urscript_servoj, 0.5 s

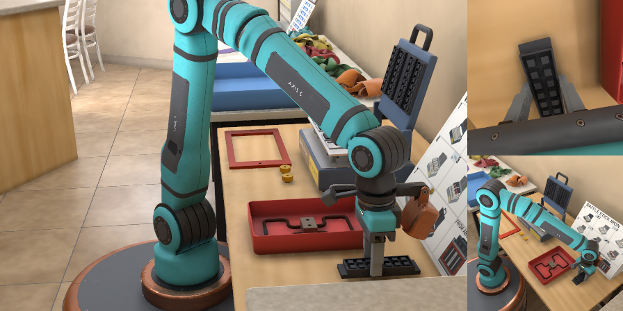R joints 29 7 111 0 62 -53, 608 -300 19, 0 0 -100, -41 91 0, 42. Camera 764 -1367 639, -35 87 -35, 93 36 -3
servoj([0.5013, 0.1213, 1.9415, -0.0005, 1.0772, -0.9289])
rq_move(159)

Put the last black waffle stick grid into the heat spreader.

servoj([0.4747, 0.0668, 1.9388, -0.0006, 1.1346, -0.9023])
rq_move(181)
